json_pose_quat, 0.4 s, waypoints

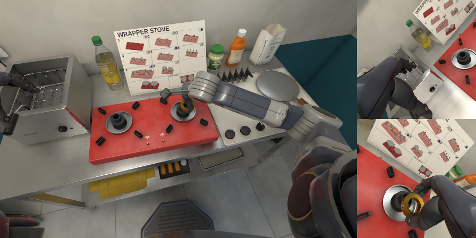R 501 -93 144, -1 0 -100, 100 2 -1, 48, tips 15 14 124, 23 78 126, 6 78 125, -10 42 56, -22 42 51. L 422 381 311, 0 0 -100, -98 20 0, 96, tips 15 12 123, 21 -106 124, 4 -106 125, -13 -107 122, -28 -104 102. Base. Head -7 57. Camera 103 -7 666, 53 -7 -84, -12 -99 0
{"right": {"position": [0.501, -0.093, 0.144], "rotation": [0.003, -0.701, -0.713, 0.003], "gripper": 0.048, "thumb": [0.015, 0.014, 0.124], "index": [0.023, 0.078, 0.126], "middle": [0.006, 0.078, 0.125], "ring": [-0.010, 0.042, 0.056], "little": [-0.022, 0.042, 0.051]}, "left": {"position": [0.422, 0.381, 0.311], "rotation": [0.001, 0.633, -0.774, -0.001], "gripper": 0.096, "thumb": [0.015, 0.012, 0.123], "index": [0.021, -0.106, 0.124], "middle": [0.004, -0.106, 0.125], "ring": [-0.013, -0.107, 0.122], "little": [-0.028, -0.104, 0.102]}, "base": [0.000, 0.000, 0.000], "head": [-0.121, 1.000]}

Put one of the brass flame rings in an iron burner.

{"right": {"position": [0.498, 0.052, 0.146], "rotation": [0.004, -0.654, -0.757, 0.004], "gripper": 0.034, "thumb": [0.017, 0.033, 0.121], "index": [0.023, 0.068, 0.124], "middle": [0.006, 0.067, 0.123], "ring": [-0.011, 0.042, 0.057], "little": [-0.021, 0.042, 0.051]}}
